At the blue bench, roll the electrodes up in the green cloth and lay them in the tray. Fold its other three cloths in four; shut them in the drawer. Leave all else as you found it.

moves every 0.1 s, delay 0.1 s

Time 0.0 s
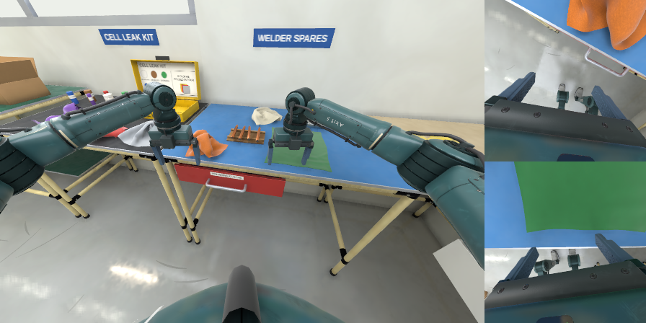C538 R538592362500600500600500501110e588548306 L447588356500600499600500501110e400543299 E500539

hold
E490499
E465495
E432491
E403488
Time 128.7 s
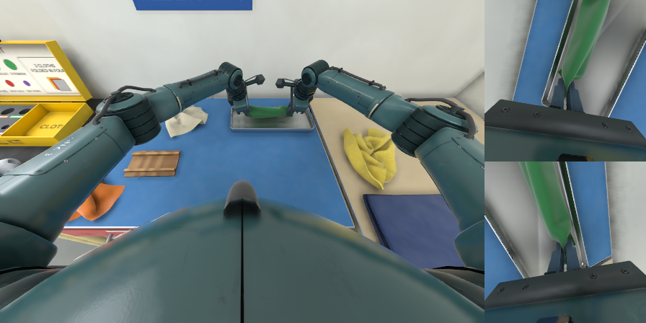C554 R548610395492591540504460591006e588554306 L505610395527587541512539409007e446553313 E500554

L500499500
hold
hold
hold
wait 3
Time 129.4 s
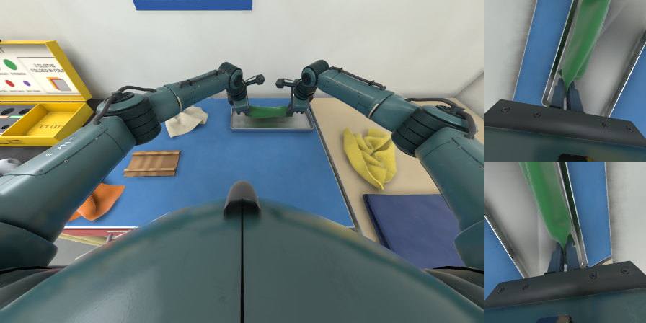C554 R548610395492591541504460591006e588554306 L505610396527587541512539409007e446553313 E500554

hold
hold
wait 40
R500502497498500500500 L500502497498501500500
R500505495496499500500 L500505495496501500500
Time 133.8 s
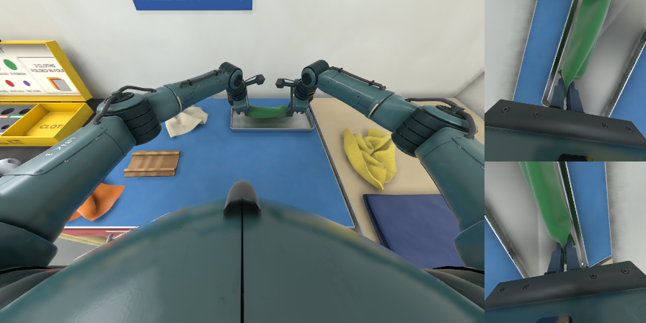C554 R548610395492591541504460591006e588554306 L505610396527587541512539409007e446553313 E500554

R500507494495499500500 L500506494495501500500
R500507495494500500500 L500506496495502500500
R500507496494500500500 L499507496495502501500
R500506497495499500500 L500507497495501501500
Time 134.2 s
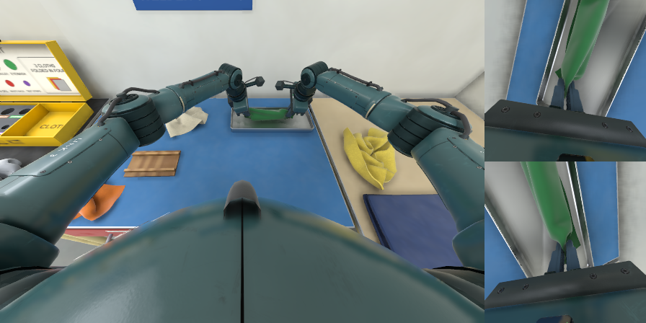C554 R548613393492594534503466594006e586555307 L505613394527590534510533406007e449553313 E500554

R500504498497499500500 L500504498496501501500
hold
L500500500
hold
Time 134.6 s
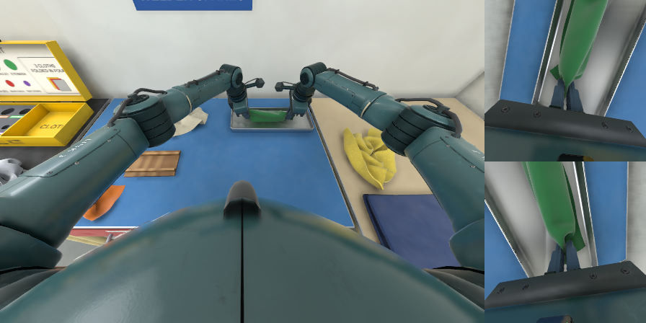C554 R548615392491595529502471596006e584555308 L505615393526592529508528404007e454553312 E500554

hold
hold
R500500500500500500512 L500500499500500500512
hold
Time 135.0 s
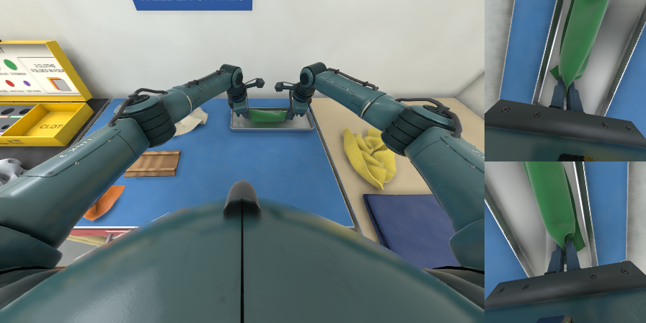C554 R548615392491595529502471596006e584555308 L505615393526592529508528404007e454553312 E500554

R500499500500500500522 L500499500500500500518
R500498500 L499498500
R500497500500500500510 L500497500500500500509
R500497500 L500497500
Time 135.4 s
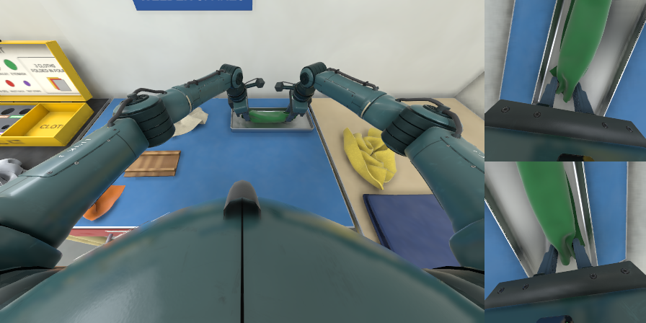C554 R548615392491595529502471596030e584555308 L505614393526592529508528404030e453553312 E500554

R500497500 L500497500
R502493499 L498494500
R504488498 L496490498
R507483496 L493486496
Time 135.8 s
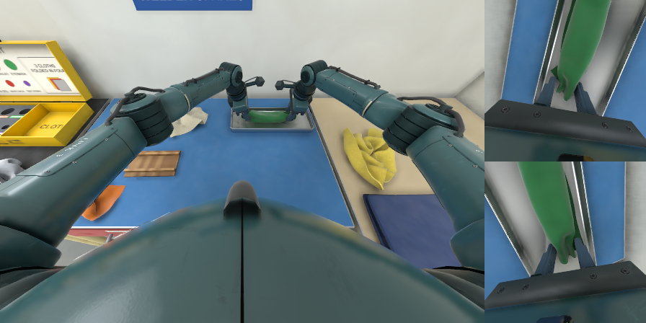C554 R549613392492595529502471596036e585555308 L504613393526592529508528404036e452553313 E500554

R509479493 L490483495
R511476491 L490482494e477489503
R511477490 L490481493
R510481490e515489495 L488482492
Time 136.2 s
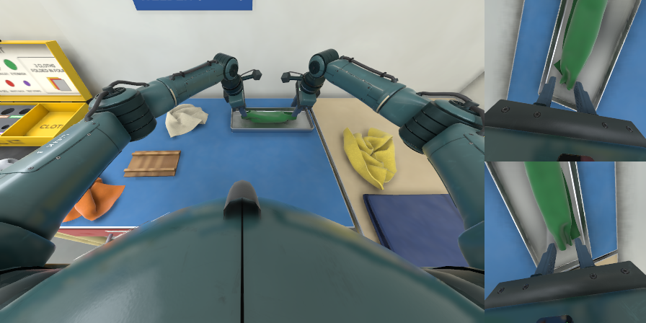C554 R553604390492595530502470595036e591551306 L501606391526592529508528404036e443550314 E500554

R510484491 L488483492
R508488492 L489486492
R506492494 L490488492
R502496497 L492491494
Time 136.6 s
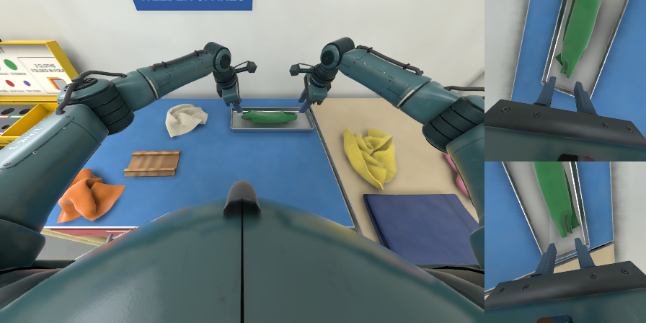C554 R557597386492595530502470596036e597548303 L496599387526592530508528404036e433546314 E500554

L495494496
L498497498
L499499499
hold
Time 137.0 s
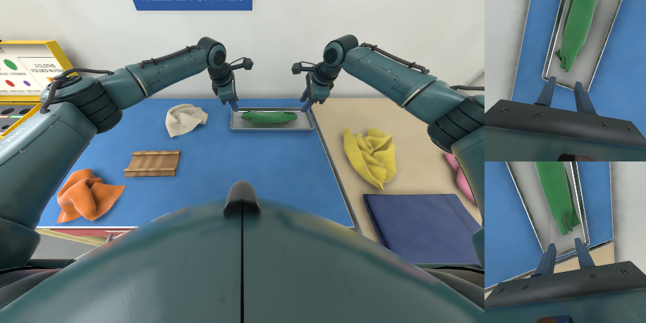C554 R557596385492595529502471596036e598547303 L494596385526592529508528404036e429545313 E500554

hold
R498497495499503500500 L494497500499496500500
R495494488498507500500 L487493499498492500500
R492490481497511501500 L478488498497488499500
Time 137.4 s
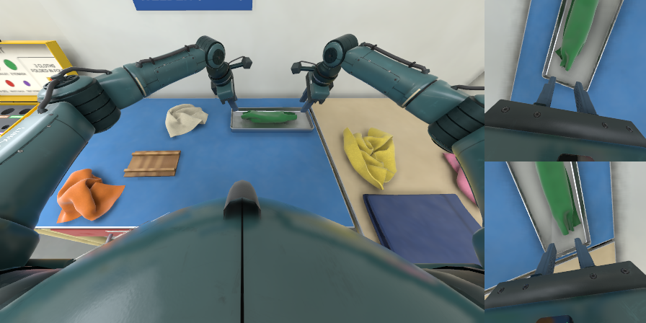C554 R557595383492595529505472596036e598547302 L492595385525592529512527405036e429545313 E500554

R490488476496514501503 L474487498496485499503
R490487473495516501500 L471487498495484499500
R489488473495516502500 L471487498495483499500
R489490473495515502500 L472488497495483499500
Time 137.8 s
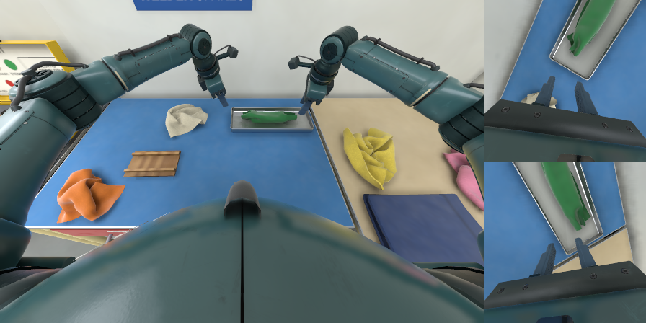C554 R553590373497597525526477594039e601546301 L481589384520594529533521408039e422542312 E500554

R490491473495515501500 L473489497495483499500
R491493473495515501500 L473492497495483499500
R492494472495516501500e504496498 L472494498495483499503e487492494
R492496472495516501500e505496497 L473495498496483499500
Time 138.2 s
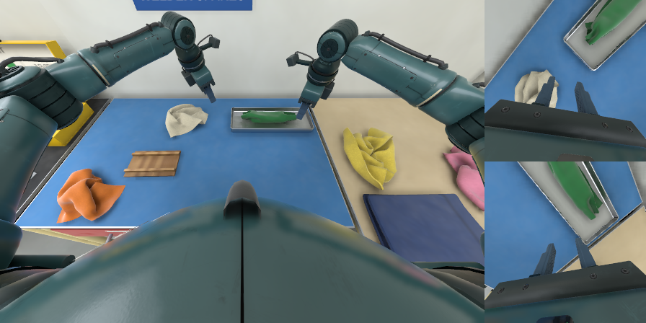C554 R549587361500598519547484587039e603545300 L469585383515595527556514418039e415540310 E500554

R492497473495515502500 L473496498497483500500
R492497473495515502500 L473497497498482499500
R492497472495516502500 L473497498498482499504
R492498471495516501500 L473497498497483499500
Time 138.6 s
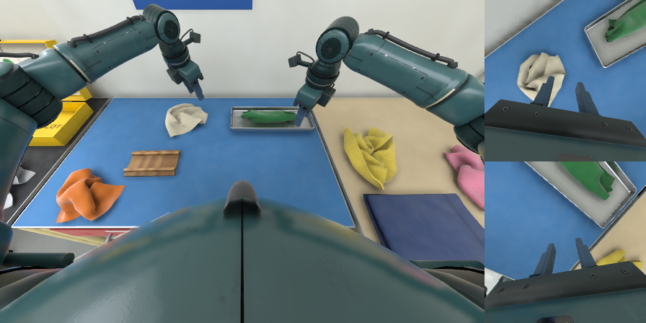C554 R545585349501599512566490574039e604544299 L457583382509596526575510435046e409538307 E500554

R493498472495515501500 L475498498497483499500
R494498473495515502500 L475498497497483500500
R494499473495515502500 L475499497497483500503
R494499475496514501500 L477499498498484499500
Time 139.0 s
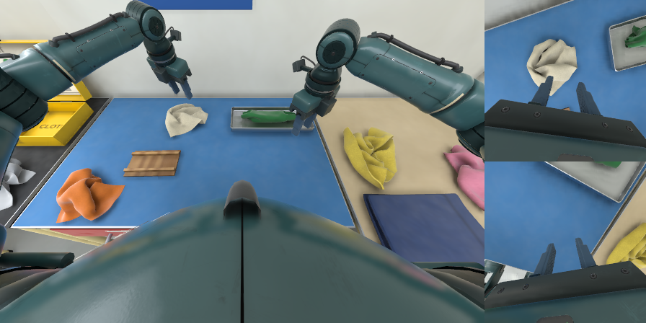C554 R542584336501600505583497556039e606545298 L445582381503597523591507459049e404537305 E500554

R495499479496512501500 L481500498498486499500e492496495
R497500484497509501500 L485500498498490500500
R498500489498506501500 L490500499499493500500
R499500494 L495500500
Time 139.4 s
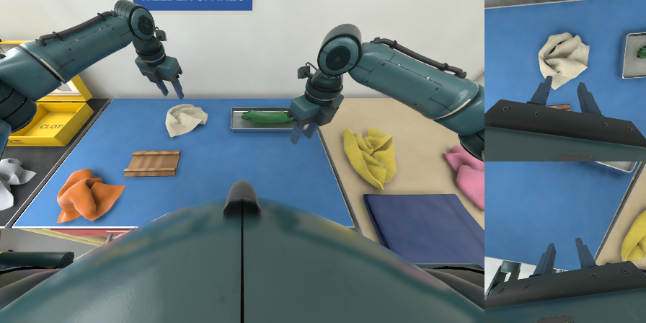C554 R541584329500600501590500543039e607546297 L438582380500598521596505474049e402536303 E500554

R499500498499501500500
R500500500 L500500500
hold
hold
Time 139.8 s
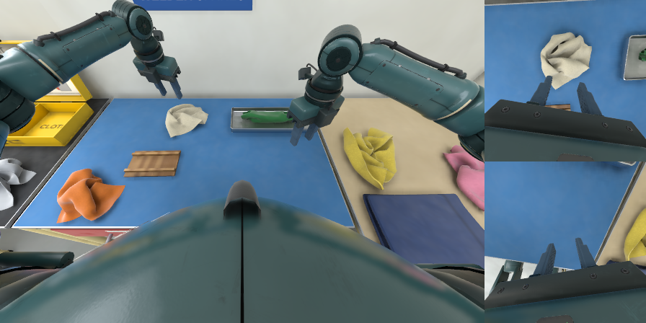C554 R541584328500600500591500542039e607546297 L438582380500598521597505475049e402536303 E500554

hold
L499501499499503501500
L497502498499507501497
L495504497499512501500
L494505496498515502500
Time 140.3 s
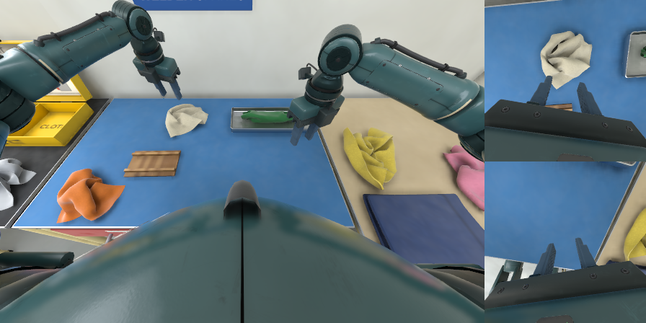C554 R541584328500600500590500543039e607546297 L437583379500598520595506470047e401537303 E500554

L494506496498517503500
L494507496498517503500
L494508496498517502500
L494508496498516502496
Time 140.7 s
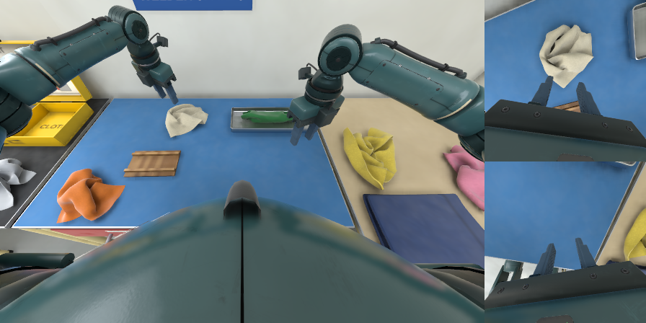C554 R541584328500600500590500543039e607546297 L435585378501598517585508448046e400538302 E500554

L494508496498516502500
L495508496498517502497
L495509496498517503500
L496509496498517503500
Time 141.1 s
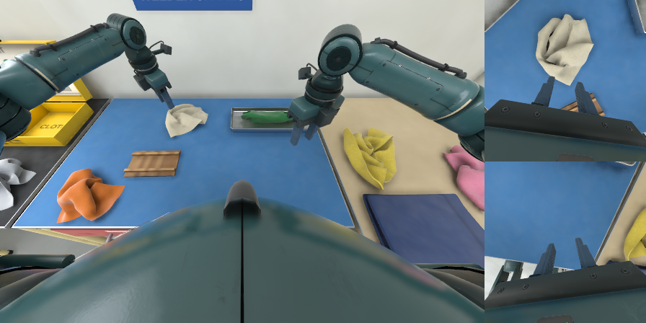C554 R541584328500600500590500543039e607546297 L432589376503599514569508429041e398539301 E500554

L496509496498516502500
L496509496498516502496e498500498
L497510496498517502500e500498501
L498510496498517503500e501502501
